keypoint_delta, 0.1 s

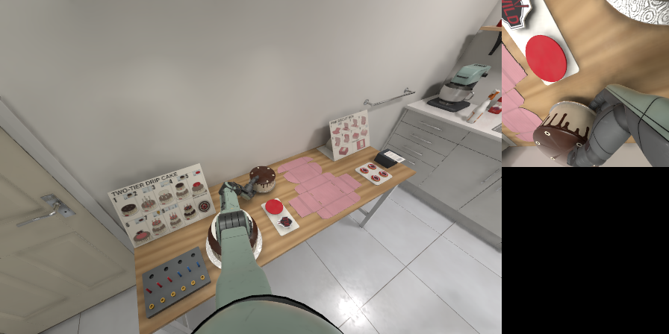R 32 817 746, 59 7 80, -4 100 -6, 58, tips 20 4 149, 19 109 150, 8 52 90, -13 48 79. Base. Head 13 42. Camera 1667, 0 67 74, 100 0 0

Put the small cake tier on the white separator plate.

R501500501500496501500505500t500500500i500500500m500500500r500500499 B500500500 E500500
